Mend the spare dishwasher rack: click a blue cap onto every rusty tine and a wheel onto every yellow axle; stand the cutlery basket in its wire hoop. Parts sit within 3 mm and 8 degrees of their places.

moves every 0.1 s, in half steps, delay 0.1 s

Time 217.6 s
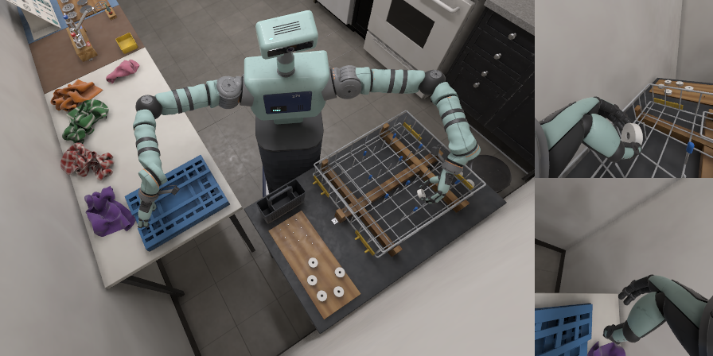C563 R365750341468594511467500405045t513510605i520568605m506568605e370705430 L617761360446584498497500600030t513483605i520441606m505440605e631723454

Re501502496 L541502606508484521500e502544593
L546500607508484519500e496544595
L547500611510484518500e491534587
L544500609510484520500e485522587
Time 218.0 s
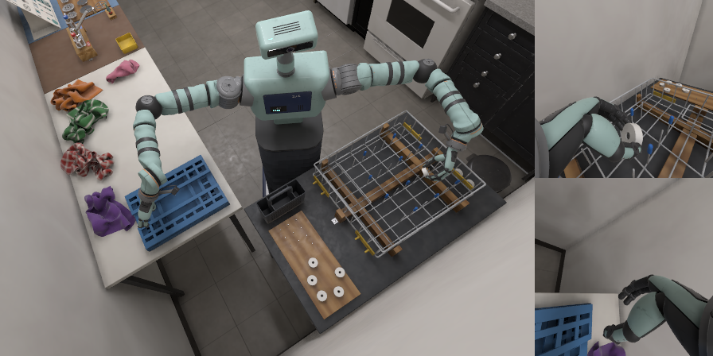C563 R365750341468594511467500406045t513510605i520568605m506568605e370705430 L626761382435576495485493599030t513483605i520441606m505440605e632729475

L544500609510484520500e481518579
L544500609510484520500e476534572
L544502609508484521500e472544565
L544504608508484521500e470546555
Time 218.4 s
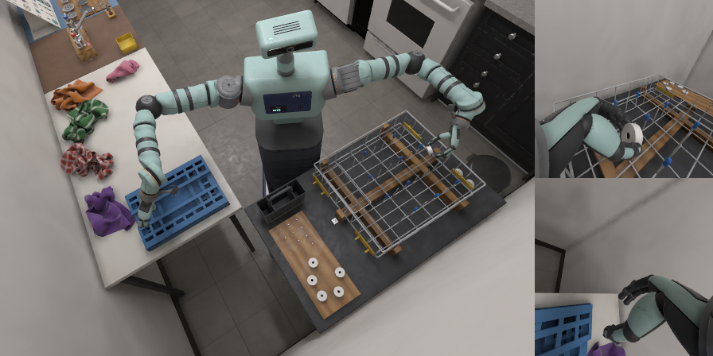C563 R365750341468594511467500405045t513510605i520568605m506568605e370705430 L635761405425566491474484595030t513483605i520441606m505440605e627735493

L544504608510484520500e471540547
L544504609510484520500e472528542
L544506609510484520500e476518535
L542510610510484520500e477524527
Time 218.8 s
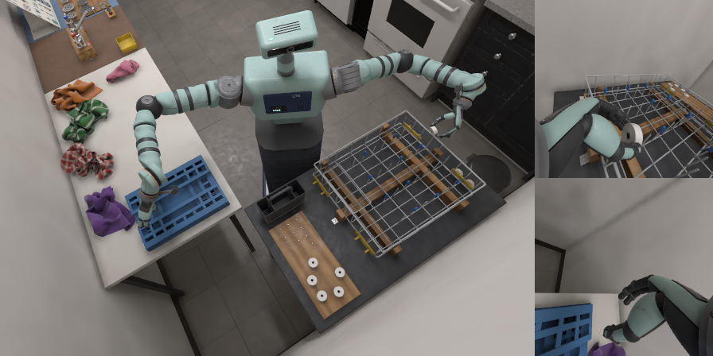C563 R365750341468594511467500405045t513510605i520568605m506568605e370705430 L645761428418554484466474590030t513483605i520441606m505440605e621743504

L538534600510484520500e481530516
L534562587510484520500e483534507
L522588559508484521500t501480495i498511497e487542496
L511608533508484521500e485550489
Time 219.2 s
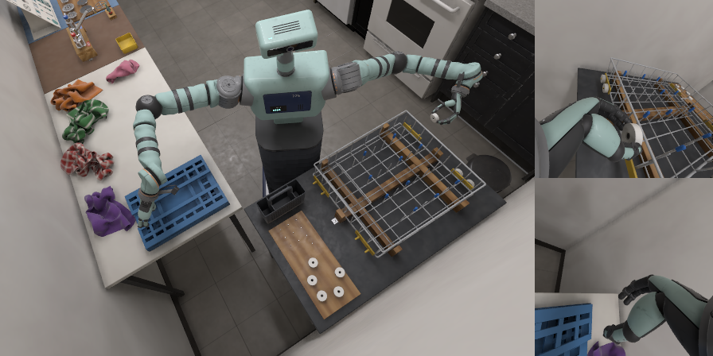C563 R365750341468594511467500405045t513510605i520568605m506568605e370705430 L653770447413543476459463584030t513483605i520441606m505440605e616749508

L503614514510484520500e487554478
L496608503510484518500
L482576493506488511500
L471540485505494505500
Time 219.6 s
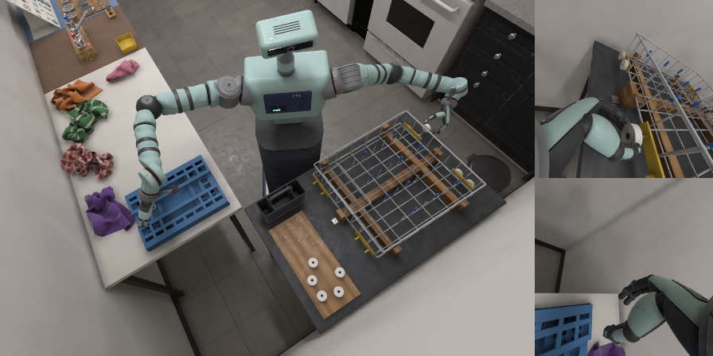C563 R365750341467594511467500405045t513510605i520568605m506568605e370705430 L652794449410530467456452576030t513483605i520441606m505440605e613762504

L476514491
L489502498
hold
hold
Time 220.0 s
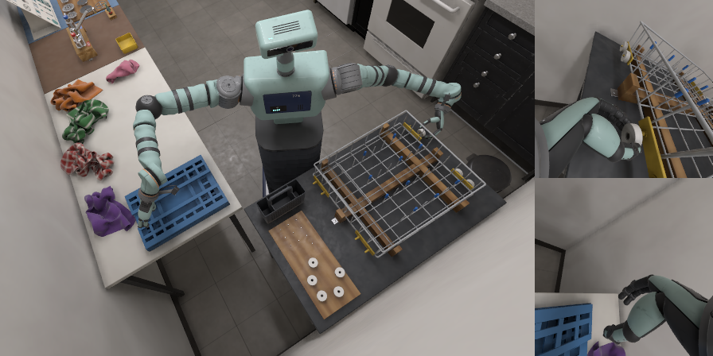C563 R365750341468594511467500405045t513510605i520568605m506568605e370705430 L649797447410530467456450575030t513483605i520441606m505440605e610764505

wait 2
L498496500
hold
L498498502
L498498502
hold
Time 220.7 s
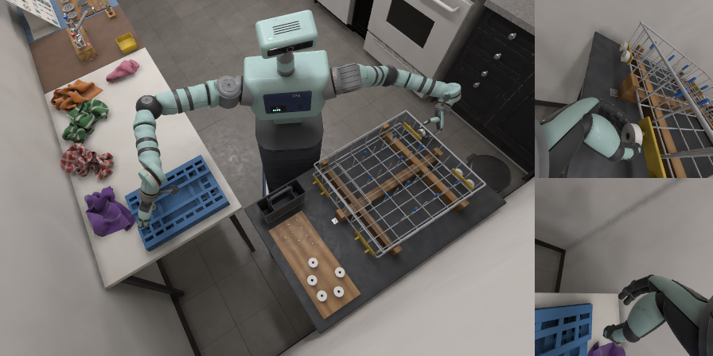C563 R365750341468594511467500405045t513510605i520568605m506568605e370705430 L649797447410530467456450575030t513483605i520441606m505440605e610764505

hold
L500496498
L501494496
L497494496
L491496496
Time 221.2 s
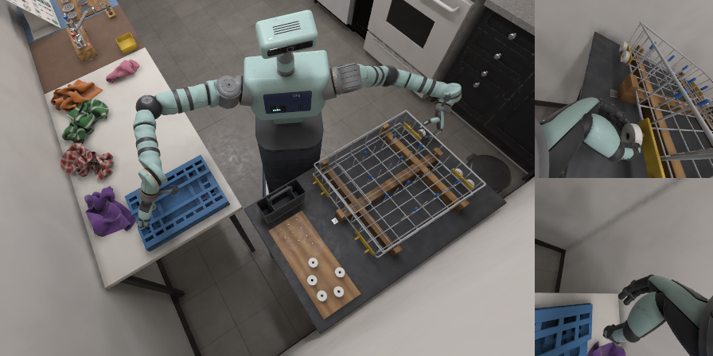C563 R365750341467594511467500405045t513510605i520568605m506568605e370705430 L649796446410530467456450575030t513483605i520441606m505440605e610764505

L487498494
L484496493t500485497i499508498m500508498
L484496493t500495499i500503499m500503499
L489496496t500501500i500499500m500499500
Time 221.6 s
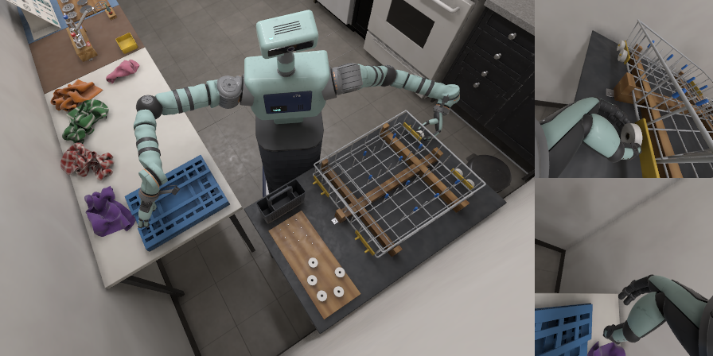C563 R365750341467594511467500406045t513510605i520568605m506568605e370705430 L647796445411530467456450575031t512483605i520441606m505439605e609765506

Lt501501500m500499500
L496496503t501502500i500498500m500498500
Lt501502500i500498500m500498500
Lt500505500i500494500m500495500
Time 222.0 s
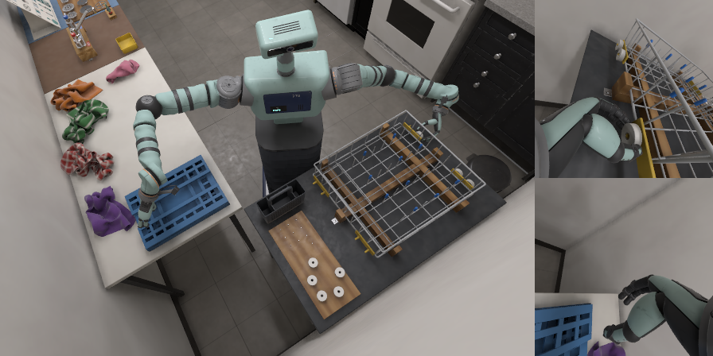C563 R365750341467594511467500405045t513510605i520568605m506568605e370705430 L645796444411530467456450575035t513485605i520439606m505437605e608765506

Lt500503500i500494500
L507498505i500496500
L518498511t500497500i500503500m500501500
L519498513500498500500t500492500i500510500m500508500
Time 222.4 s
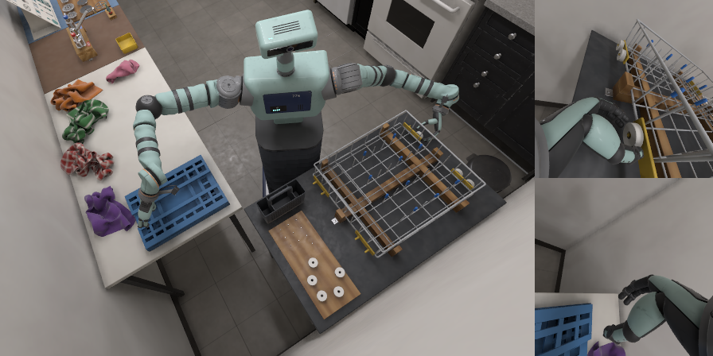C563 R365750341468594511467500405045t513510605i520568605m506568605e370705430 L647796445410530467456450575043t512488605i520433606m505432605e609765506

L511498512500496498500t500487500i500513500m500512500
L504498509499494496500t500488500i500507499m500512500
L499500506499492494500t500496500i500506500m500506500
L497500505499492494500t500498500i500502500
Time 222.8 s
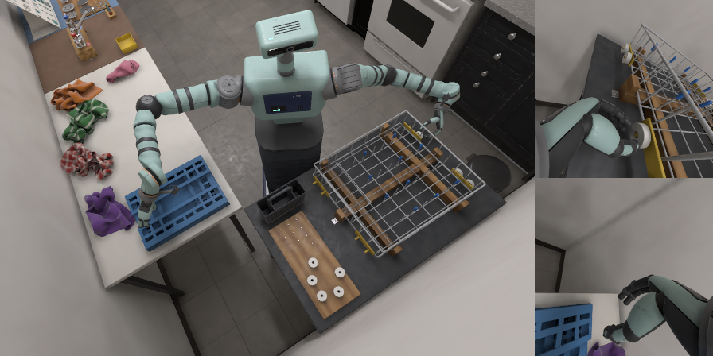C563 R365750341467594511467500406045t513510605i520568605m506568605e370705430 L649797447412532464452451573019t513476605i520445606m505444606e609764506

L497500505499492494500t501496499i500505499m500502499
L497502507499492494500t500498500i500501500m500502500
L497500505499494496500t501494499i500504499m500504499
L496498503t500501500i500499500m501501500
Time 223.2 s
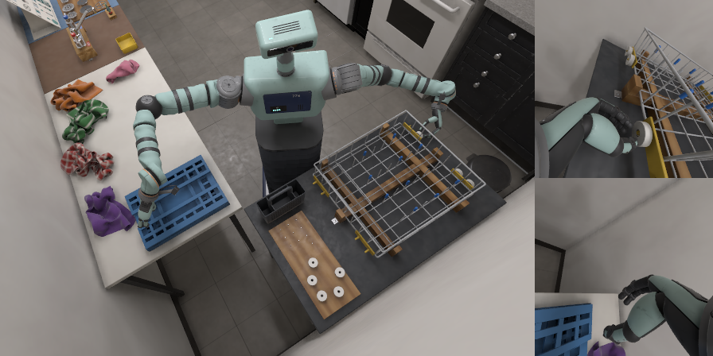C563 R365750341468594511467500406045t513510605i520568605m506568605e370705430 L649798448416535459446454570014t513474604i520448605m505447605e605767509

L496498501t500501500
L493498497
L493498497
L489498496
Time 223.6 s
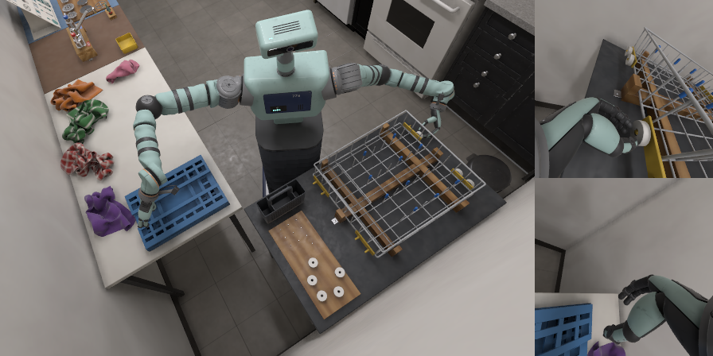C563 R365750341467594511467500405045t513510605i520568605m506568605e370705430 L647798447416535458445454570014t513474604i520447605m506447605e604767510

L484496493
L482496491
L477496488e486514501
L475496487
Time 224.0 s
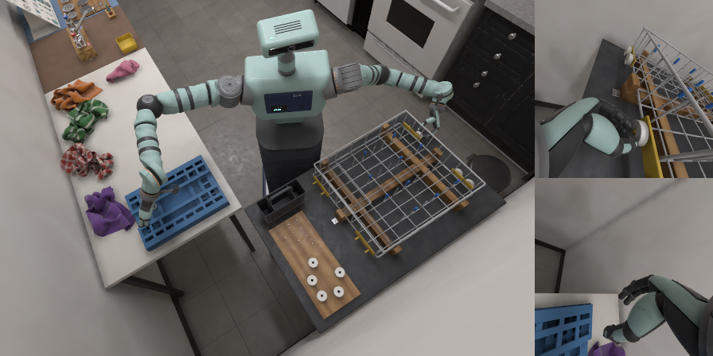C563 R366750341467594511467500405045t513510605i520568605m506568605e370705430 L646798447417535457445454570015t512475604i519448605m506447605e603768511

L475496485t501499500i501499501
L475498485t501499500i501497501
Lt502491498i501499500m499503499
Lt502484495i500503499m499507497
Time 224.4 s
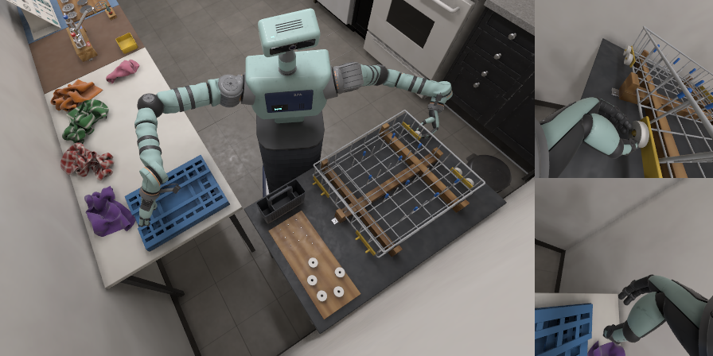C563 R366749341467594511467500405045t513510605i520568605m506568605e370705430 L646798447417535457445454569015t512476604i519449604m506447605e601769511

Lt503478492i500506498m499509496
L478498482t503479493i500507499
L476498480m500503499
L473498479
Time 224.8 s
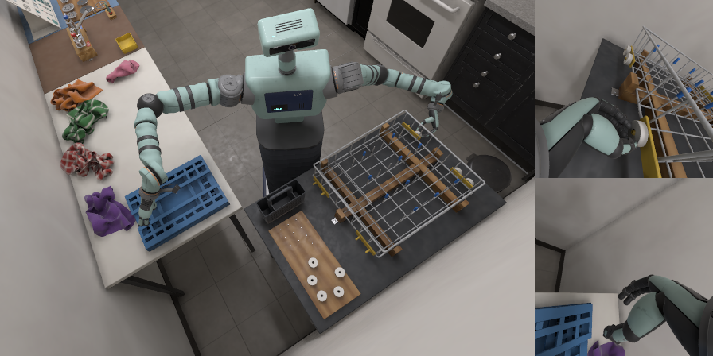C563 R366750342467594511467500405045t513510605i520568605m506568605e370705430 L645798447417535457445454569010t511475604i519448604m505456601e601769511

L471498477
Lt503484495i500505500m500498501
Lt503488497i500503500m500496502
Lt503491498i501501501m500495502
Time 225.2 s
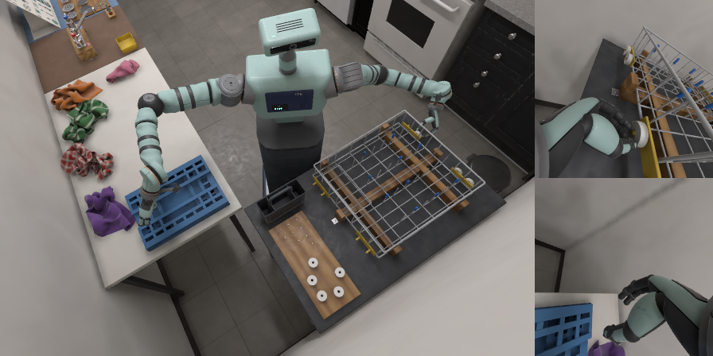C563 R366749342467594511467500405045t513510605i520568605m506568605e370705430 L645798447417535457444454569011t510475604i518449604m505455602e601769512

Lt503493499i501500501m500495502
Lt503494499i501499501
L481498485t503495499i501498501m500497501
L502496498t503502500i502492502m501492501
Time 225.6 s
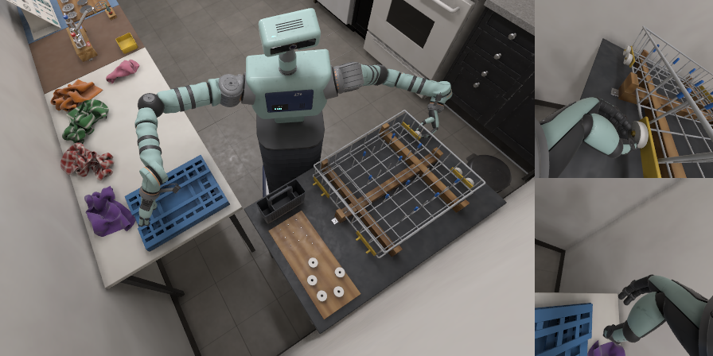C563 R366749342467594511467500405045t513510605i520568605m506568605e370705430 L645798447417535457445454569014t510476605i518449603m505450604e601769512

L520478506499504496500t503510500i502486502m501485501
L533446514498508490500t502513500i501484502m500484501
L534418516497512484500t501512500i500489500
L518398511496516482500e525448513
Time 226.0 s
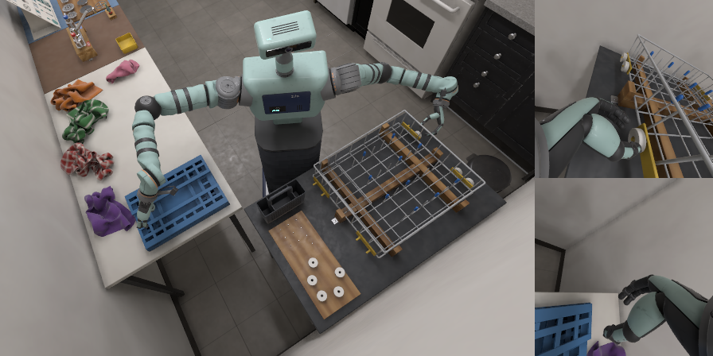C563 R364751340468594512467500406045t513510605i520568605m506568605e370705430 L650787448417541462446459573040t513486605i520434606m505434605e607761511

L501392494496518480500t500503500
L484394469496518478500
L472410442496516478500
L463440418496516478500
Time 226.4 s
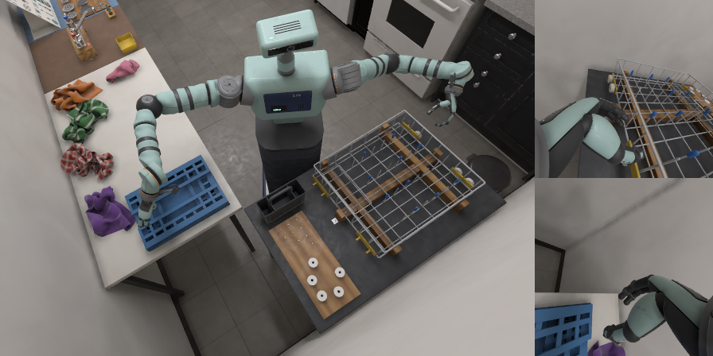C563 R365750341467594511467500406045t513510605i520568605m506568605e370705430 L649768445420552470449468580045t513490605i520432605m505432605e611753513

L458468402494518479500e522516459
L455486397494518479500e522526449
L455494397494516481500e524522444
L455496397494516481500e525516440
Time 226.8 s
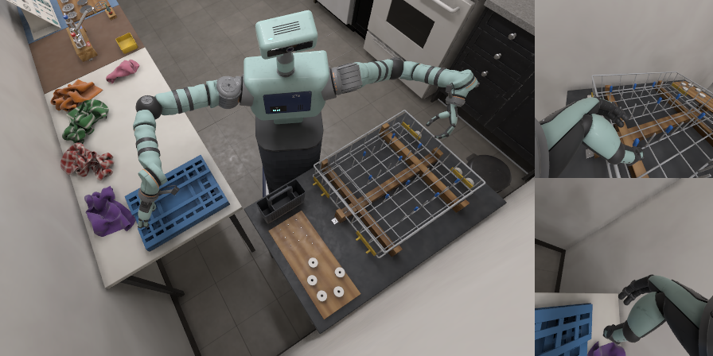C563 R365750341467594511467500405045t513510605i520568605m506568605e370705430 L640763423426564479456478587045t513490605i520432605m505432605e616754506

L455496399496516478500e526514434
L455494397495516476500e524512428
L453494397493516477500
L453494397494516479500
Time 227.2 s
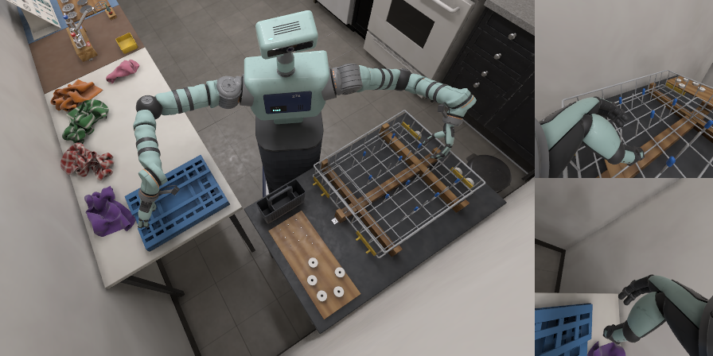C563 R365750341467594511467500406045t513510605i520568605m506568605e370705430 L631762401435575486465487593045t513490605i520432605m505432605e621757491

L451496400494516479500
L448496402496516478500e516494415
L442496403496516478500e511494412
L437496407493516477500e505494413
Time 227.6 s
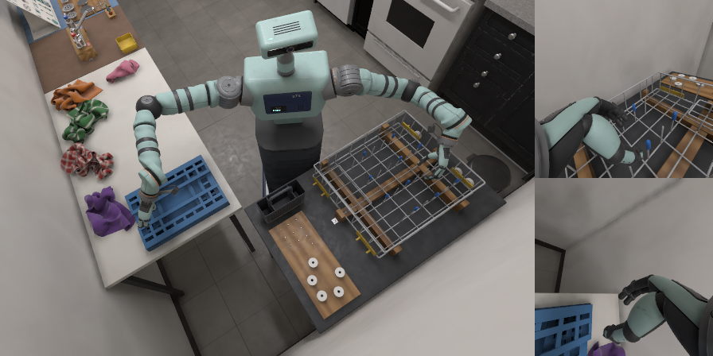C563 R365750341467594511467500406045t513510605i520568605m506568605e370705430 L620762379446584491476495597045t513490605i520432605m505432605e626755474

L429496412493516477500
L422496418494516479500
L417496423494518479500
L412496428494518479500e482498410
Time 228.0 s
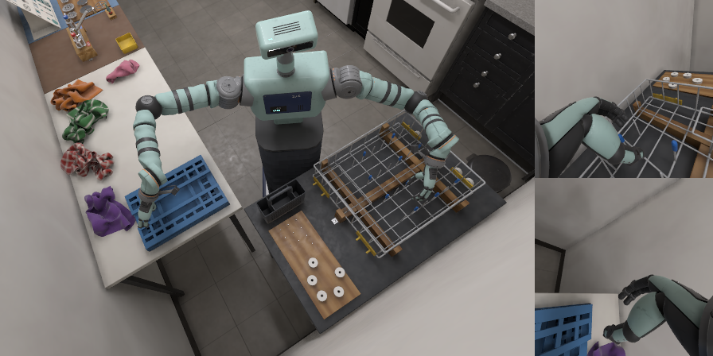C563 R365750341467594511467500406045t513510605i520568605m506568605e370705430 L605762359461592494489501599045t513490605i520432605m505432605e627752455

L407496433494516479500e473504407
L406496435494516479500e465504407
L404498440496518478500e457504407
L401502442496518478500
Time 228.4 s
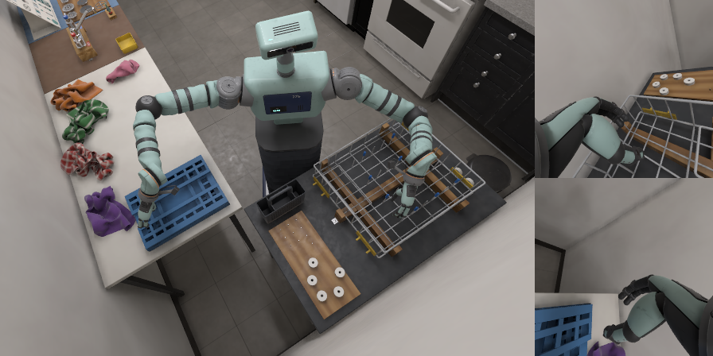C563 R365750340467594511467500406045t513510605i520568605m506568605e370705430 L586762344476597495502505600045t513490605i520432605m505432605e622752435

L399508443494516479500
L399512445494516479500
L402518446496518478500
L400526449496518478500
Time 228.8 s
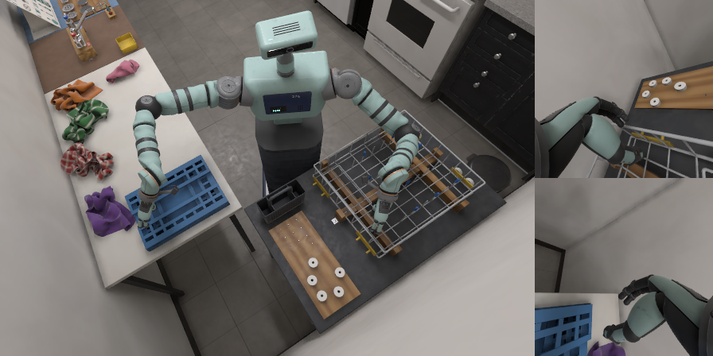C563 R365750341467594511467500406045t513510605i520568605m506568605e370705430 L565765332491599495516507599045t513490605i520432605m505432605e611752417

L401532452494518479500
L402538456494518479500
L402542458496518478500
L403546462496518478500
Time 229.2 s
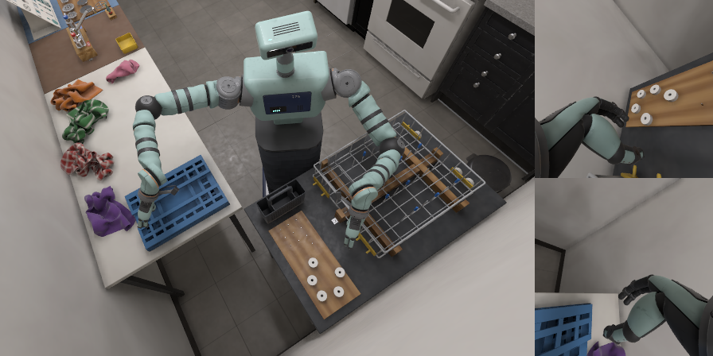C563 R365751341468594511467500406045t513510605i520568605m506568605e370705431 L544773321507599492530506595045t513490605i520432605m505432605e594754403

L403548462494518479500
L405550464494518479500
L410552467496516478500
L421554471496516480500
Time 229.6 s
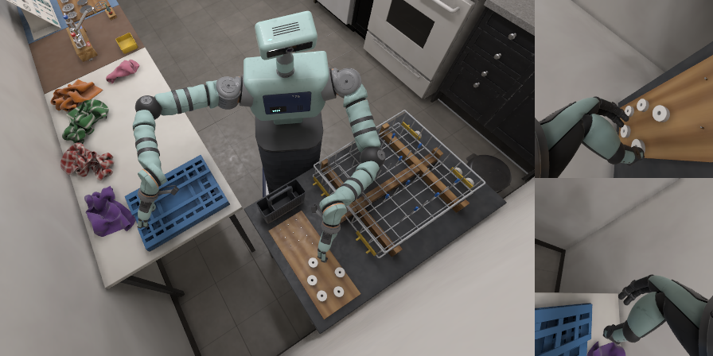C563 R365751341468594511467500406045t513510605i520568605m506568605e370705431 L524783312522597487543502590045t513490605i520432605m505432605e575754394

L441556479495514485500
L469554490
L489542498498502498500
hold
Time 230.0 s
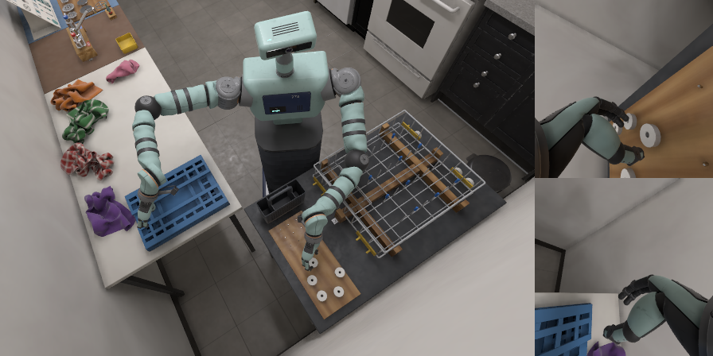C563 R365751340468594511467500405045t513510605i520568605m506568605e370705431 L514795307529594484549500587045t513490605i520432605m505432605e560754391

L501502504
hold
hold
hold
hold
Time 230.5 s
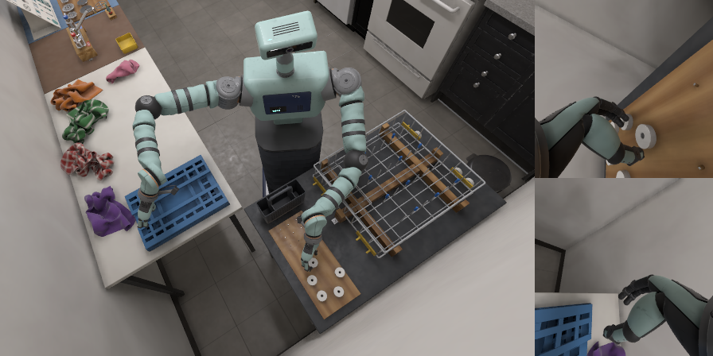C563 R365751341468594511467500406045t513510605i520568605m506568605e370705431 L513797307529594483549500587045t513490605i520432605m505432605e559755392

L505496503
hold
hold
hold
L503506504
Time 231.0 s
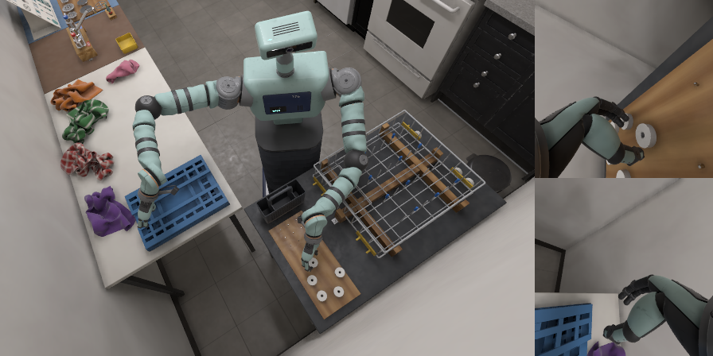C563 R365751341468594511467500405045t513510605i520568605m506568605e370705431 L514797307529594483549500587045t513490605i520432605m505432605e559755392

L503514504
L503520504
L503522504
L503522504
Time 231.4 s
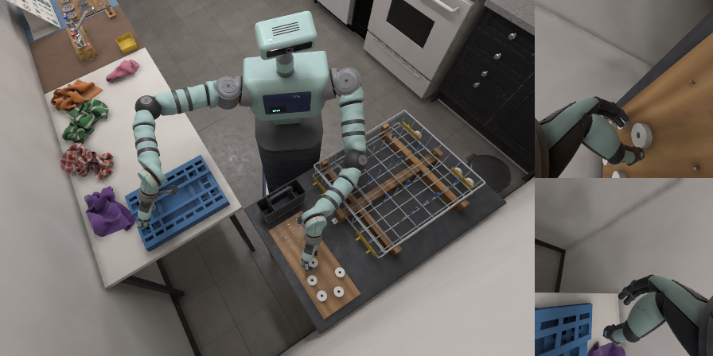C563 R365751341468594511467500406045t513510605i520568605m506568605e370705431 L514800307529594483549500587045t513490605i520432605m505432605e559756392

L503518504t500496500i500503500m500503500
L503512504t500494500i500505500m500505500
L500504502m500505500
L500500502t500495500i500505500m500505500
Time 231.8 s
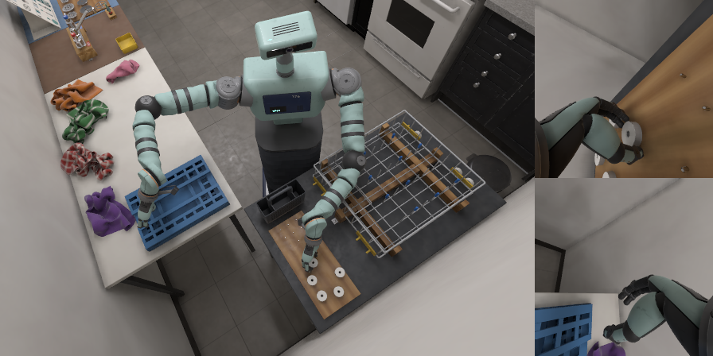C563 R365751341468594511467500405045t513510605i520568605m506568605e370705431 L514805307529594483549500587040t513487605i520434605m505434606e558758393

Lt500496500i500504500m500505500
Lt500501500i500504501m500501500
Li500504500
Li500505500
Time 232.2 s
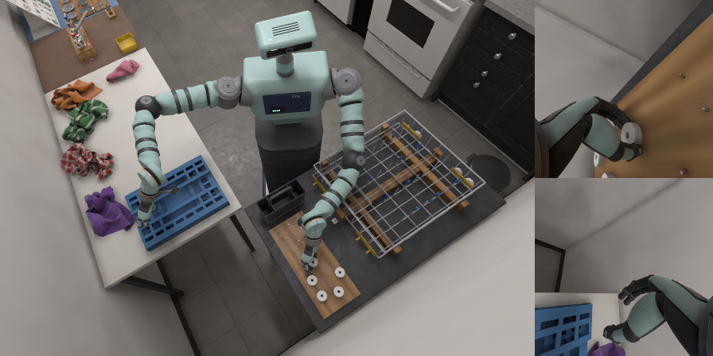C563 R365751341468594511467500406045t513510605i520568605m506568605e370705431 L514805307529594483549500587034t513485605i520438606m505438606e558758393

Li500506500
Lt500493499i500503499m500503499
L503498504t501485497i500506498m500507498
L503494504t502477495i499509498m500510497
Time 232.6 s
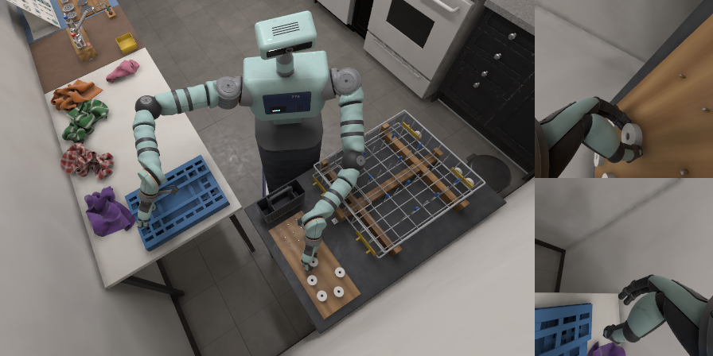C563 R365751341468594511467500405045t513510605i520568605m506568605e370705431 L514805307529594483549501587032t512484605i520440605m505439605e558758393

L503472504t502481496i499508498m500508497
L507448507t501486497i499507499m500507498
L528432517502496508500i499507498
L550424527505490515500t501485497i499508498
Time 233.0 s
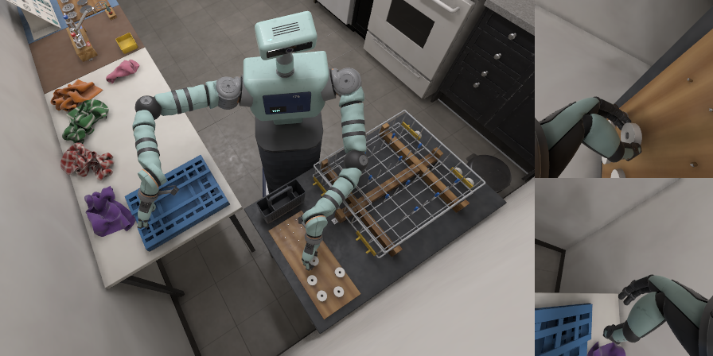C563 R365751340468594511467500405045t513510605i520568605m506568605e370705431 L515798308528594483549501587031t513483604i520441605m505439605e560757393

L573428537506486521500t502483496i499509498m500508498
L586436544507484525500t502481495m500509497
L591440547507484527500t502480495i499510498m500510497
L591440549508484529500e589494535
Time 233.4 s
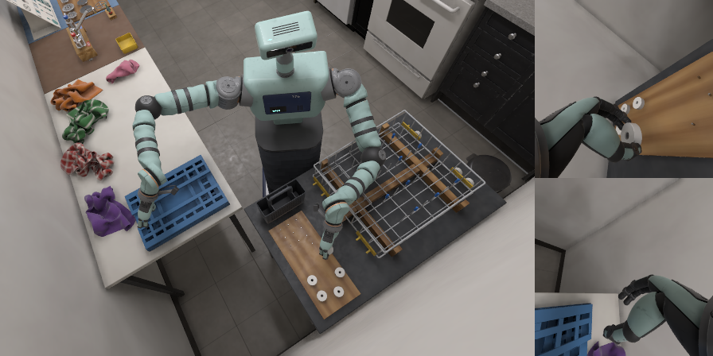C563 R365750341468594511467500405045t513510605i520568605m506568605e370705431 L532782317511599490538505592030t513483604i520441605m505439605e582758398

L591440549510484529500
L591440547509482527500
L591442547509482527500
L591446549508484529500
